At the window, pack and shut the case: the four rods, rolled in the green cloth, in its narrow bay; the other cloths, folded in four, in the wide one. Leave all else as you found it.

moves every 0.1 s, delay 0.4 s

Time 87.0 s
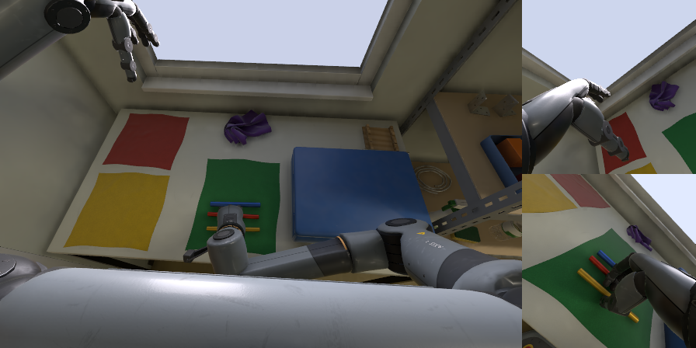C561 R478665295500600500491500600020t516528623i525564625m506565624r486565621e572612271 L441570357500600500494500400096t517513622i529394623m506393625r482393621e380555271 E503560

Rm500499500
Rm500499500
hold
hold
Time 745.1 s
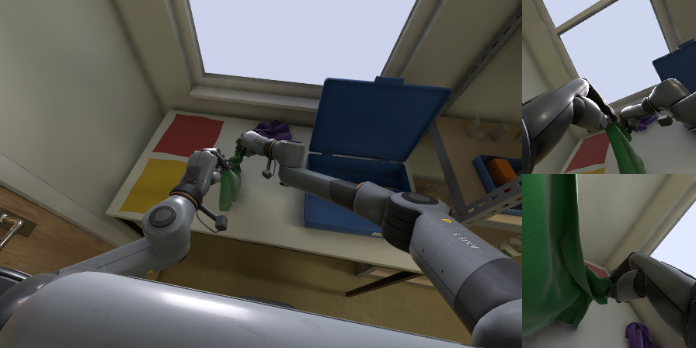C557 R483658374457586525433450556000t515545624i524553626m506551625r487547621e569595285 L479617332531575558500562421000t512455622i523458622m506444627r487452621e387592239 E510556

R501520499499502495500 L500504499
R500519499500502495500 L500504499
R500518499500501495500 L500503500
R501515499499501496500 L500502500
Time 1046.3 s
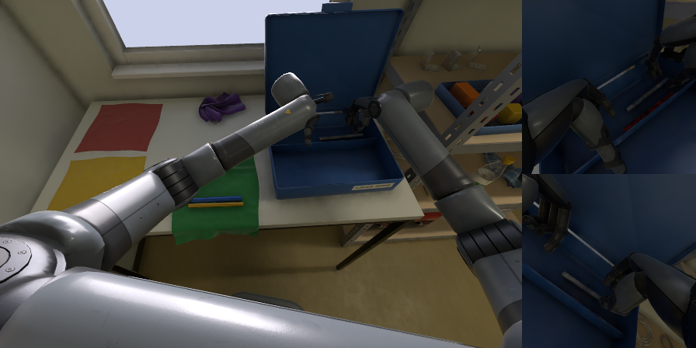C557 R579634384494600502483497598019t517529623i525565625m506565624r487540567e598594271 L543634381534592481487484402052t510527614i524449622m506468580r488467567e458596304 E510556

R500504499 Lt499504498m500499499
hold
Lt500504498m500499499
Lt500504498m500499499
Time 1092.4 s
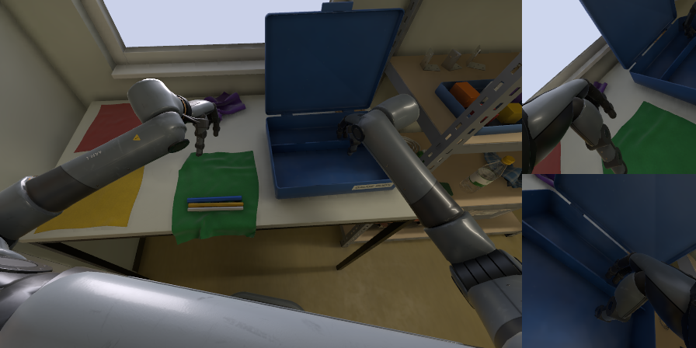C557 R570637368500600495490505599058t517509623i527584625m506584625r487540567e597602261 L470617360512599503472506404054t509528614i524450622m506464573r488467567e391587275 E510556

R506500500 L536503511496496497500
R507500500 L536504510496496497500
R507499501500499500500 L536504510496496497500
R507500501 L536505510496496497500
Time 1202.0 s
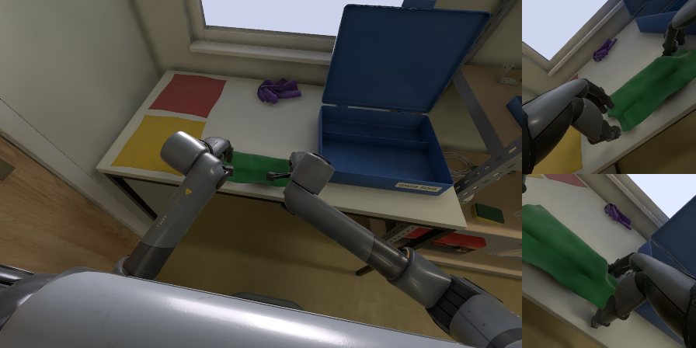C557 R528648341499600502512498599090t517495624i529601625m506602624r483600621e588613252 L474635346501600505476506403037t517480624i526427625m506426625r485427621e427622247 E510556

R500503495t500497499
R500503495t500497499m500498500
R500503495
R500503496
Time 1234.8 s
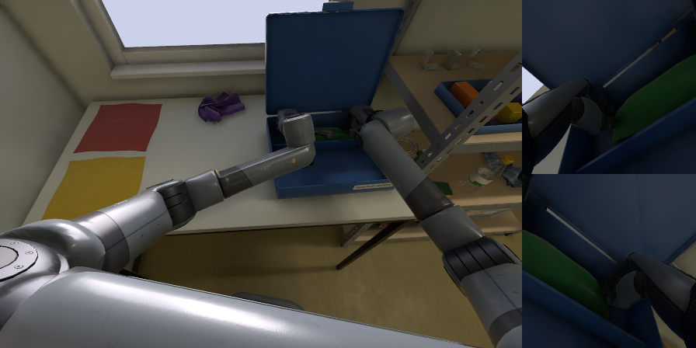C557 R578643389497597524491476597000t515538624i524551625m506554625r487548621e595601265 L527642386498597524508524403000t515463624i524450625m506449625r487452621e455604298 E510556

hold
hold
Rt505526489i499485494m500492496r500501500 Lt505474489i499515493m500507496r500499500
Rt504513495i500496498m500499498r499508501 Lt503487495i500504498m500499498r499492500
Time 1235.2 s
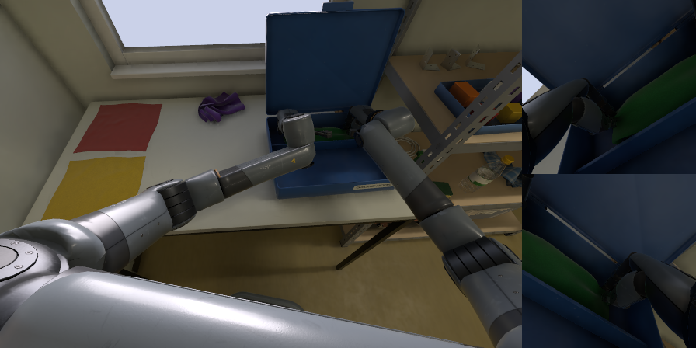C557 R578643389497597524491476597000t515538624i524551625m506554625r487548621e595601265 L527642386498597524508524403000t515463624i524450625m506449625r487452621e455604298 E510556

Rt503498499i501510501m500507499r499516502 Lt502502499i501490501m500489500r499487500
Rt502492500i501513500m500510500r499512500 Lt502508500i501486501m500488500r499485500
Rt502492499i502516499m500510500r499508499 Lt502511500i501484500m500488500
Rt501492500i501511499m500506500r500504499 Li501492499m500494500
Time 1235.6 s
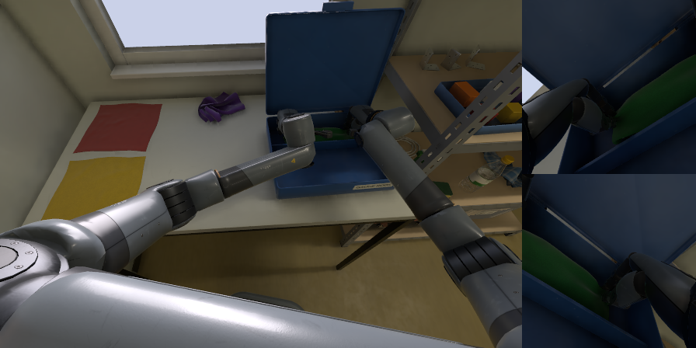C557 R578643389497597524491476597000t515537624i524551625m506554625r487548621e595601265 L527642386498597524508524403000t515463624i524450625m506449625r487452621e455604298 E510556

Rt500497500i500505499m500502500 Lt500503500i500499499m500498500
Ri500499500
Rt500501500m500499500r500501500
Rt500501500i500499500
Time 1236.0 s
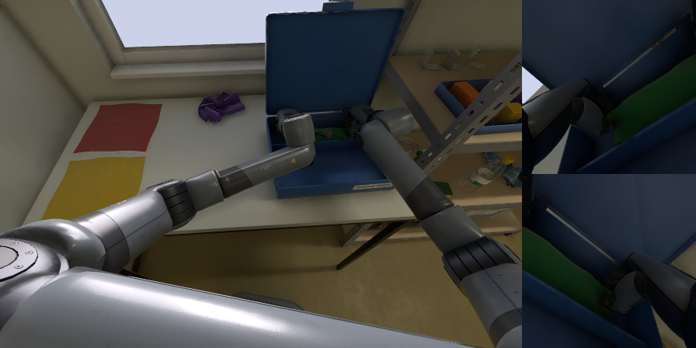C557 R578643389497597524491476597013t517532624i525560625m506563625r486561621e595601265 L526642386498597524508524403014t517468624i525437626m506437625r486437621e455604297 E510556

hold
hold
Lm500501500
hold
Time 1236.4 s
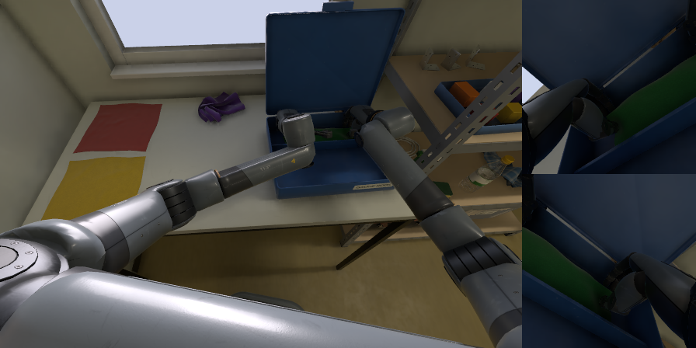C557 R578643389497597524491476597018t517529623i525564625m506564625r486564621e595601265 L527642386498597524508524403019t517471624i525436625m506436625r486436621e455604298 E510556

L500499500
hold
R500499500
Lm500499500
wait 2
R500498500 L499498500
R501496500 L499496499
R502492499 L498493499
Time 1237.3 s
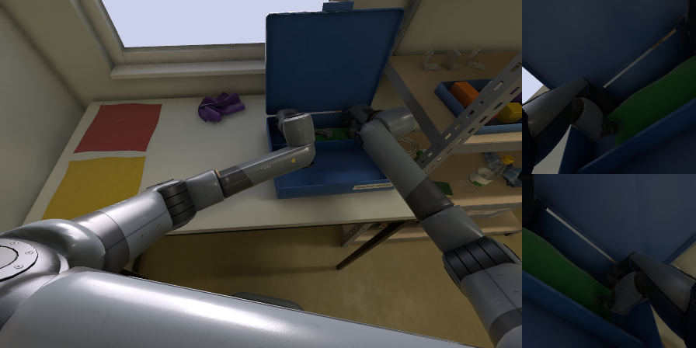C557 R578642389497597524491476597018t517529624i525564625m506564624r486564621e595601265 L527642386498597524508524403019t517471624i525436625m506436625r486436621e455603298 E510556

R502490499 L497491499
R502488499 L497488499
R502486499499500500500 L497487499499500500500
R502485499 L498486499
R501485499499500500500 L499485499499500500500
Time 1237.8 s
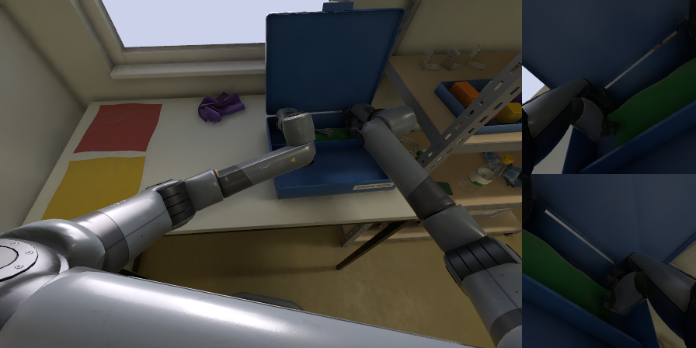C557 R579641389497597524491476597018t517529624i525564625m506564624r486564621e595601265 L526640386498597524508524403019t517471624i525436625m506436625r486436621e455604298 E510556

R501486499498500500500 L500485499498500500500
R501485500497500500500 L499486499497500500500
R500486500496500499500 L499486499496500500500
R500486500496500499500e505490506 L499486499496500500500e501494506
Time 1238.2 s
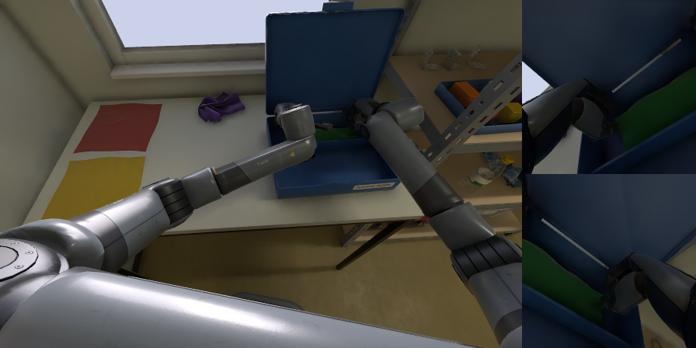C557 R580635388497597523491477597018t517529624i525564625m506564624r486564621e597599265 L525635385498597524508524403019t517471624i525436625m506436625r486436621e454603298 E510556

R500487500496500499500 L500487500496500499500e501493506
R501489499496500500500 L500489500496499499500e502494505
R500491500497500500500 L500491499497499500500
R500494500 L500494500498500500500
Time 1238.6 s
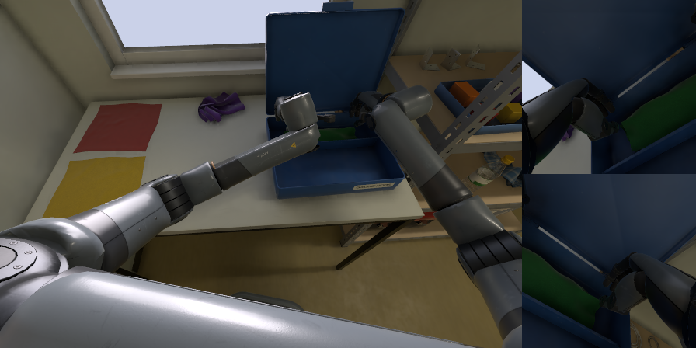C557 R580629388498598519492481598018t517529624i525564625m506564624r486564621e599596267 L525628385498598520508520402019t517471624i525436625m506436625r486436621e454602299 E510556

R500497500 L500497500
R500498500
hold
hold
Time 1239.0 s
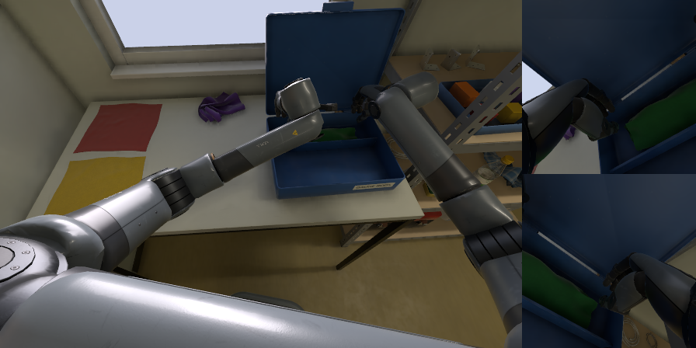C557 R580625388499599514491486599018t517529624i525564625m506564624r486564621e600593270 L525624384499599514509514401019t517471624i525436625m506436625r486436621e455599302 E510556

hold
R495498497499502500500t500494500i501506500m500506500r499506500 L495498498500501500500t500505500i501495500m500495500r499494500
R489496493498503500500t500489500i501511500m500512500r499510500 L490496495499502500500t500511500i501489500m500489500r499490500
R481494489498504500500r499510500 L484494492498504500500r499489500
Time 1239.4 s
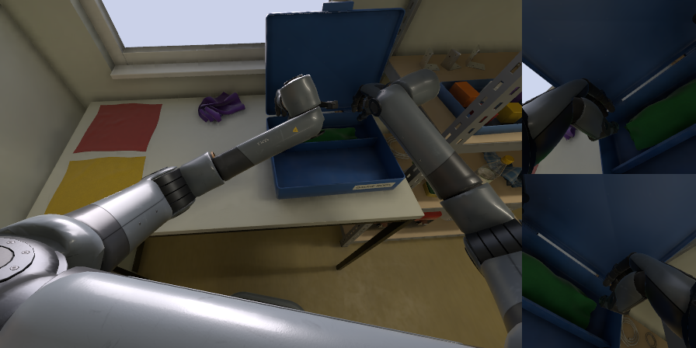C557 R580624388499599514491486599018t517529624i525564625m506564624r486564621e600592270 L525623384499599513509513401019t517471624i525436625m506436625r486436621e455599302 E510556

R475492486498506499500t500493500 L478494490498506500500
R470492483498507499500m500502500 L473493489498507500500r500497500
R465493482497508500500i500501500r500501500 L468493490497508500500
R462495484497509501500 L466495493497510500500
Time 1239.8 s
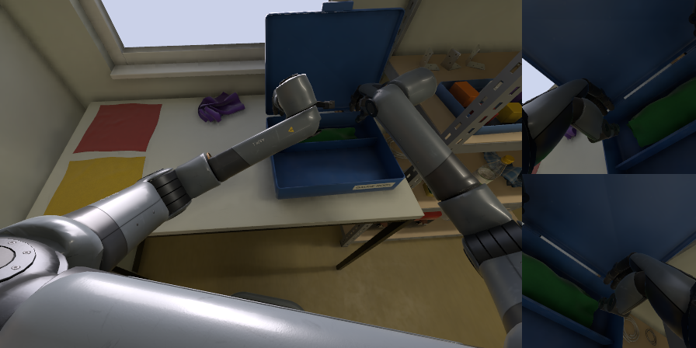C557 R577623386499599512494488599032t517523624i526571625m506572624r485571621e600593270 L522622383499599513506513401032t517477624i526429625m506429625r485429621e453600301 E510556

R460498486497510501500 L465499497497510501500
R460500487497510500500 L465500500497510501500
R460500487497510500500 L465500502497510501500
R460501487497510500500 L465500504497510501500e471494495
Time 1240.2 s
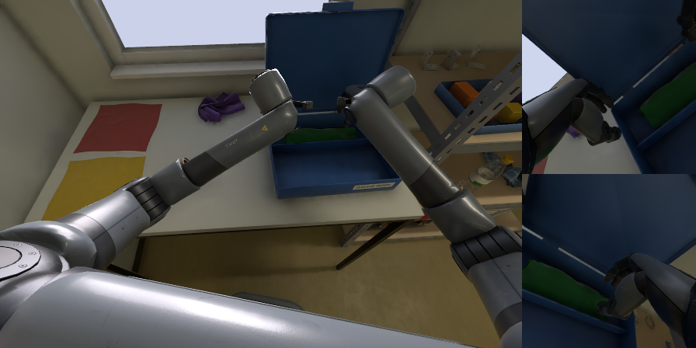C557 R564619378501600509506491599041t517518624i526575625m506576624r485575621e597596269 L510619379501600509495509401041t517482624i526425625m506425625r485424621e441603298 E510556

R460501488497510500500e477503511 L465500507498510501500e472491496
R460502489498511501500e475501512 L466501509498510501500
R460501490498511501500 L466501511498510501500
R460503490497511501500 L467502513498510501500
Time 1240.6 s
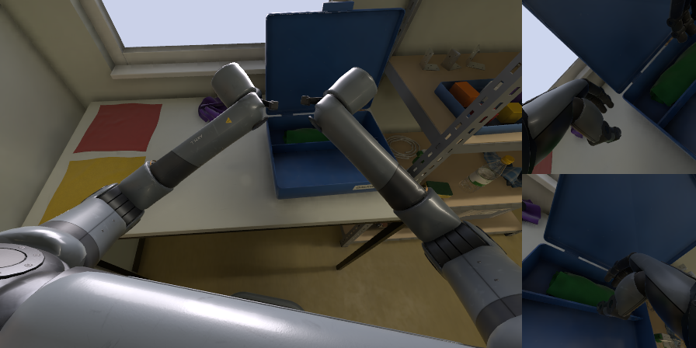C557 R547619372501600505521495598041t517518624i526575625m506576624r485575621e588600272 L495619379500600506479506402041t517482624i526425625m506425625r485424621e428603294 E510556

R459502491498510500500e472495513 L468502515498510501500
R459503491498511500500e478488517 L469502517498509502500
R460504493498511501500e480483519 L471502518499509502500
R464504495498510501500e482482518 L475503517499508501500
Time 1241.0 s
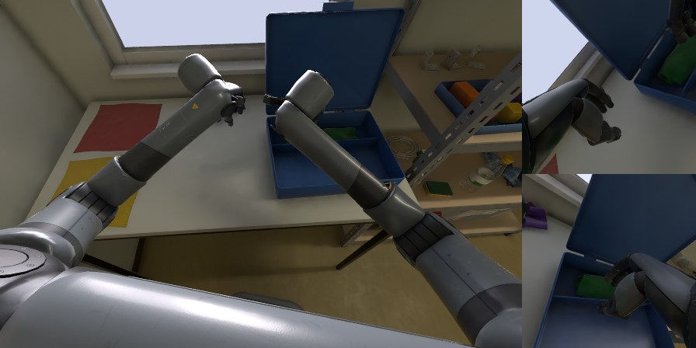C557 R529620368500600502537498593041t517518624i526575625m506576624r485575621e577601277 L480619383499600503464502407041t517482624i526425625m506425625r485424621e418599292 E510556

R469503496499509501500e484481516 L478502516499507501500
R476502497499507501500e488484513 L484501512500505501500
R484502499499504501500e492487510 L489500508500503500500
R492501499500502500500e496493505 L495501504500502500500
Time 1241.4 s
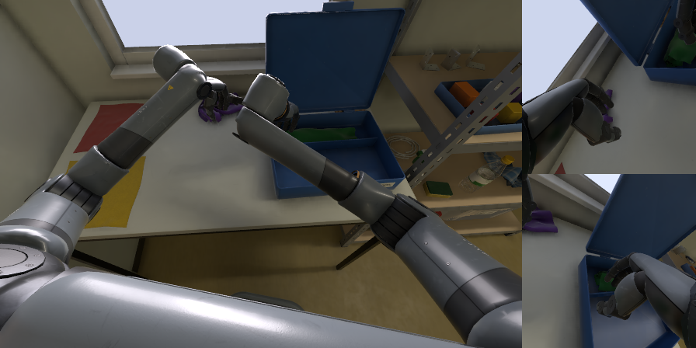C557 R512621364500600499552501586041t517518624i526575625m506576624r485575621e566597284 L467621390497600501451499413041t517482624i526425625m506425625r485424621e412594294 E510556

hold
L500500500
hold
R500500500 B500500501
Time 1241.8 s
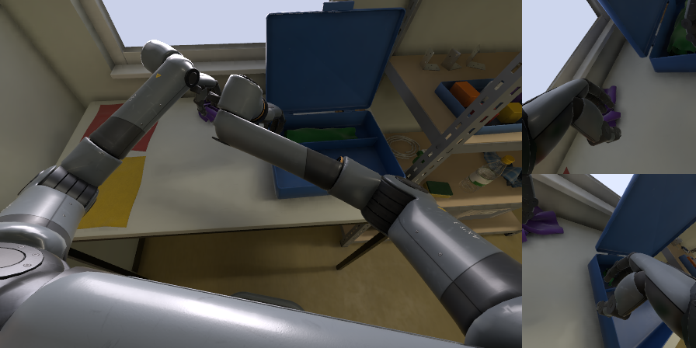C557 R503622363499600498559502581041t517518624i526575625m506576624r485575621e561590290 L461621395496600500445498416041t517482624i526425625m506425625r485424621e412591296 E510556

B500500507
B500500518
L500500499 B500500531
L498500499 B500500543
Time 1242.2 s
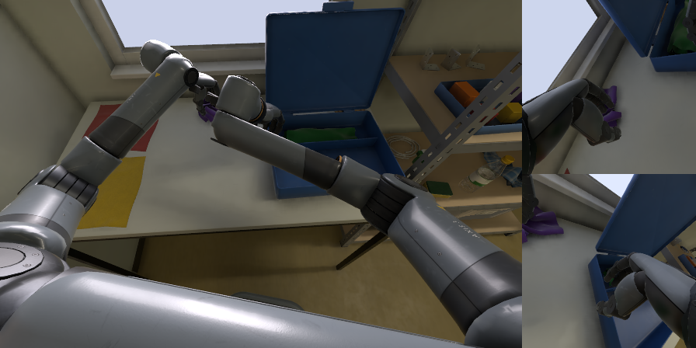C557 R503622363499600498560502580041t517518624i526575625m506576624r485575621e560589290 L460621395496600500445498416041t517482624i526425625m506425625r485424621e411591296 E510556

R497499499 L497500499 B500500554
B501500562
R499500500 L499500499 B501500569
L499500500500499500500 B500500574
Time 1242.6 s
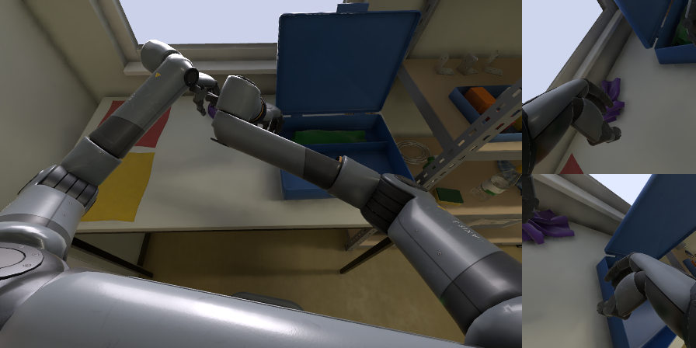C557 R502622363499600498559502580041t517518624i526575625m506576624r485575621e561589289 L460621395496600500445498416041t517482624i526425625m506425625r485424621e412591297 E510556

B500500578
B501500578
R499499499 L500499499 B501500577
B501500574
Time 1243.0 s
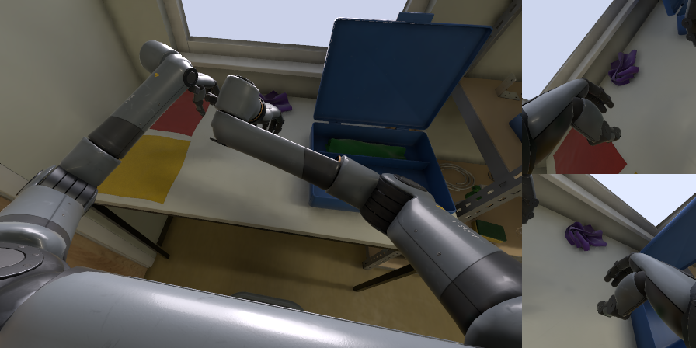C557 R502622363499600498560502580041t517518624i526575625m506576624r485575621e562589288 L460621395496600500445498416041t517482624i526425625m506425625r485424621e413591298 E510556

B501500568
B501500560
R501500500 B501500552
R502500500 L502500500 B501500541
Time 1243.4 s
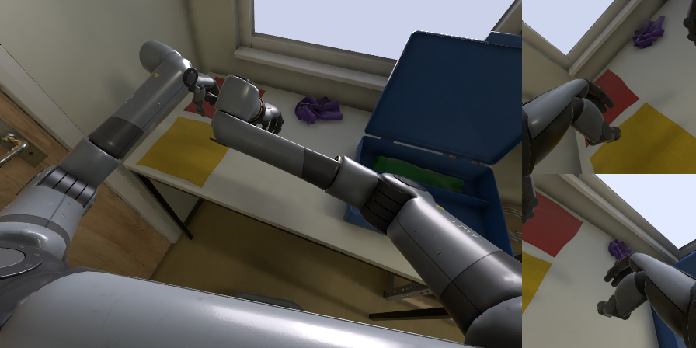C557 R502622363499600498559502580041t517518624i526575625m506576624r485575621e562589288 L460621395496600500446498416041t517482624i526425625m506425625r485424621e413591298 E510556

B500500529
R502500500 B500500516
R503500499 L503499500500501500500
hold
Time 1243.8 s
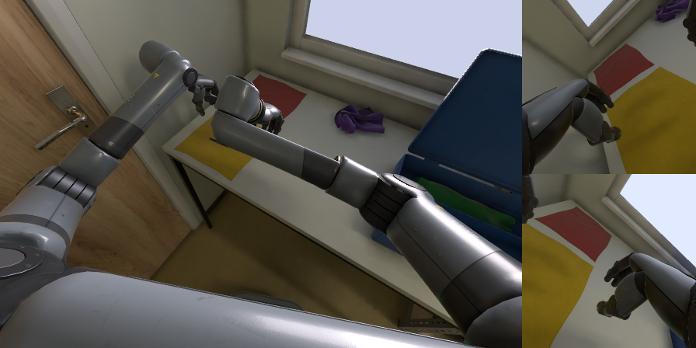C557 R502622363500600498559502580041t517518624i526575625m506576624r485575621e561589289 L460621395496600500446498416041t517482624i526425625m506425625r485424621e413591297 E510556

R501500500
hold
hold
hold
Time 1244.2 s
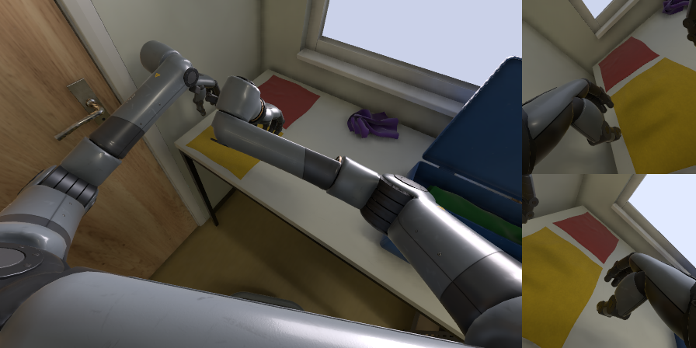C557 R503622363500600499560501580041t517518624i526575625m506576624r485575621e560590290 L461621395496600500445498416041t517482624i526425625m506425625r485424621e412591296 E510556

hold
hold
R500503501 L500503501
R499506502e502496503 L499506502
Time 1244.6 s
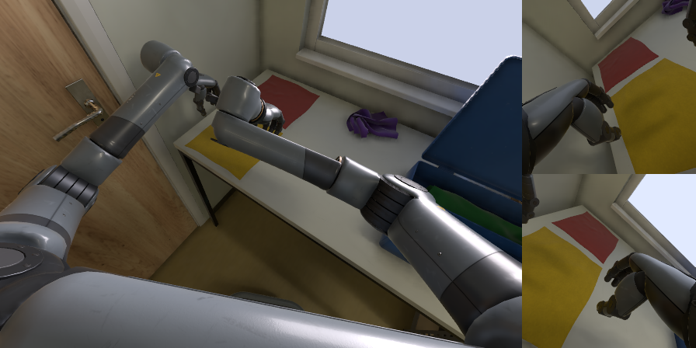C557 R503622363499600498559502580041t517518624i526575625m506576624r485575621e560590290 L461621395496600500445498416041t517482624i526425625m506425625r485424621e412591296 E510556

R499511503e504493504 L498511504499501500500
R499514505e502496502 L498514505499502499500
R499517505 L498517506
R498519505500500501500 L497520506499501500500
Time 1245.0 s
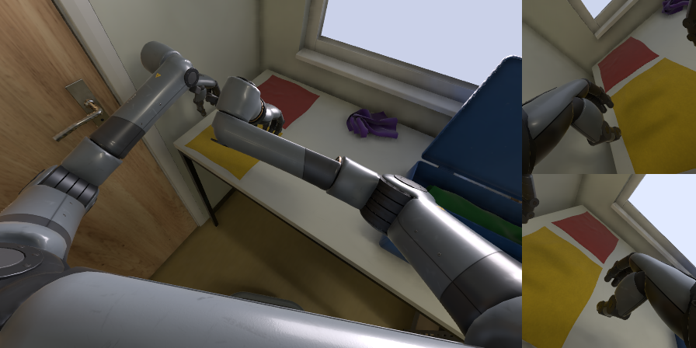C557 R502623363499600498559502580041t517518624i526575625m506576624r485575621e560590290 L460622395496600500445498416041t517482624i526425625m506425625r485424621e412591296 E510556

R498520505 L497520505499501500500
R499521504 L497521504
R499521504 L497521504
R498520503 L498520504
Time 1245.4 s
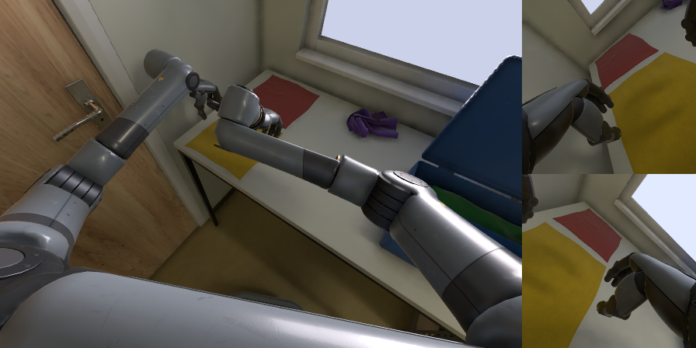C557 R502630365499600498559502580041t517518624i526575625m506576624r485575621e560588291 L459629398497600499444497417041t517482624i526425625m506425625r485424621e413592297 E510556

R499518502 L499518503500501500500
R500516502 L498516502
R500512501 L499513501500500500500
R499508500 L500509501
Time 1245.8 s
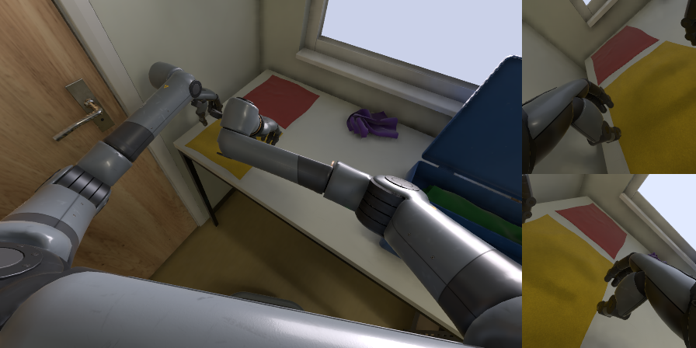C557 R501639367499600498560502580041t517518624i526575625m506576624r485575621e558590290 L458638400497600498443497418041t517482624i526425625m506425625r485424621e416593297 E510556

R500504500 L500504500
hold
R500500500
hold
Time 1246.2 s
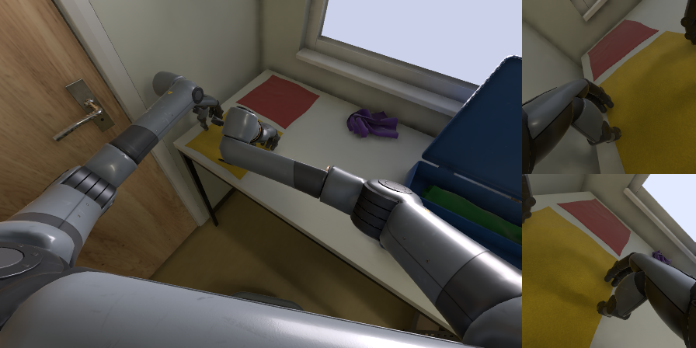C557 R501645368499600498559502580041t517518624i526575625m506576624r485575621e556591289 L458644401497600498442497418041t517482624i526425625m506425625r485424621e418594298 E510556

hold
hold
hold
L501499500
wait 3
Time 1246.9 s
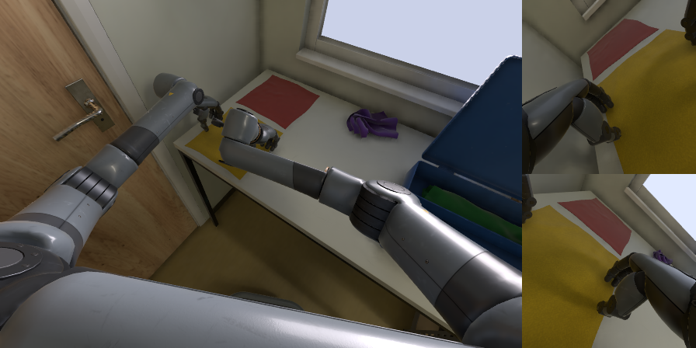C557 R501646368499600498559502580041t517518624i526575625m506576624r485575621e555592289 L458645401497600498442497418041t517482624i526425625m506425625r485424621e418594298 E510556

L500501500
R501502500500499500500 L500502500
R501503499 L500503500
R500503499 L499503500
R500502500 L499502500
hold
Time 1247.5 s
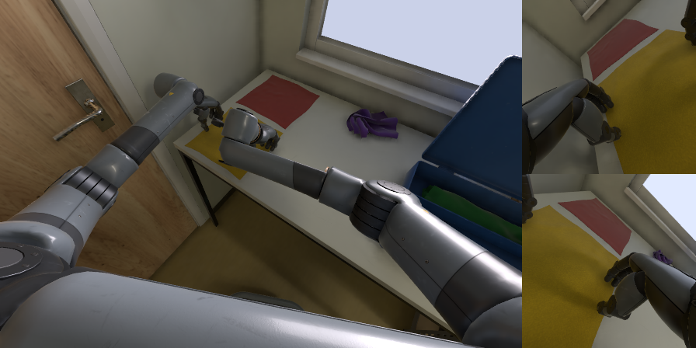C557 R501646368499600498559502580041t517518624i526575625m506576624r485575621e555592289 L458645401497600498442497418041t517482624i526425625m506425625r485424621e418594298 E510556

R500500500
L500502500
hold
R500501500
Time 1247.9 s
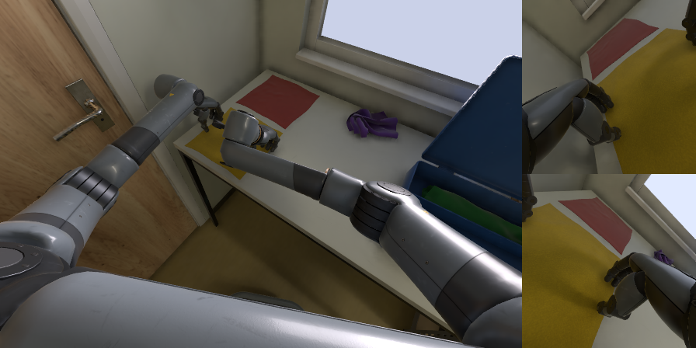C557 R501647368499600498559502581041t517518624i526575625m506576624r485575621e555592288 L458646401497600498442497418041t517482624i526425625m506425625r485424621e419594298 E510556

R500502500 L500503499i500499500m500499500
R500503500
R500504500
R500505500 L500504500
L500504500499500500500
hold
R500504500m500500501 L500505500
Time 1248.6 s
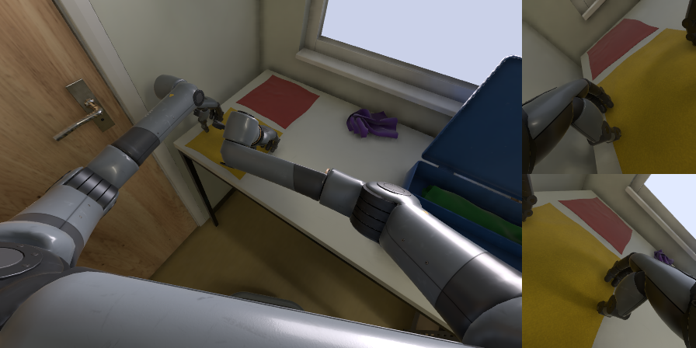C557 R501647368499600499559502581041t517518624i526575625m506576624r485575621e555592288 L458646401498600499442497418041t517482624i526425625m506424625r485424621e418595298 E510556

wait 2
Rt500503500i500498500m500498501r500497500 Lt500497500i500502500m500502500r500503500
Rt500505500i500495500m500495500r500495500 Lt500495500i500504500m500505500r500505500
Rt500505500r500495500 Lt500495500r500505500
Rt500505500i500495500m500495500r500495500 Lt500496500i500504500m500505500r500505500
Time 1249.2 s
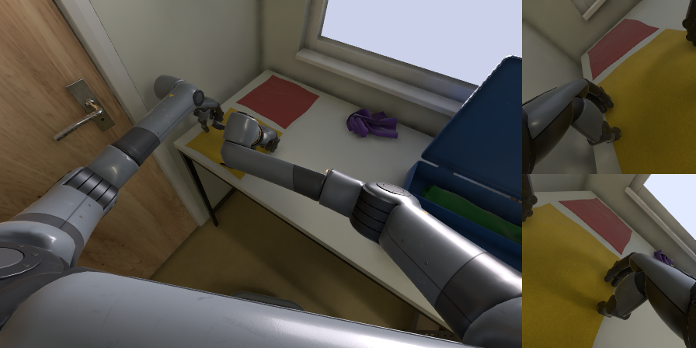C557 R501647369499600499559501581041t517518624i526575625m506576624r485575621e555592289 L458646401498600499443498418041t517482624i526425624m506424624r485424621e419595298 E510556

Rt500504500i500495500m500496500r500495500 Lt500496500i500504500m500505500r500505500
Rt500504500i500495500m500496500r500495500 Lt500496500i500504500r500505500
Rt500504500i500495500m500496500r500495500 Lt500496500i500504500m500504500r500505500
Rt500505500i500495500m500496501r500495500 Lt500496500i500503500m500504500r500505500
Rt500505500i500495500m500496501r500495500 Lt500496500i500503500m500504500r500505500
